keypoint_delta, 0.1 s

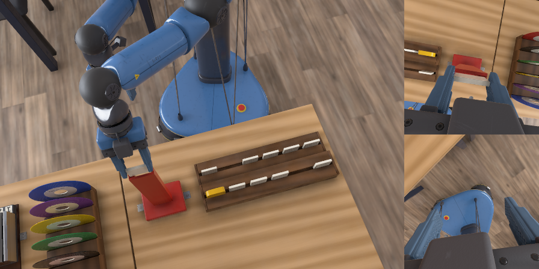R -329 904 538, -1 100 -8, -96 1 27, 94. L -208 750 244, 11 91 -41, -97 0 -25, 49. Base. Camera 1107, -7 92 39, 100 8 0

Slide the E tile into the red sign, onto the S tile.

R500500500 L500511501509499502492499497 B500500500
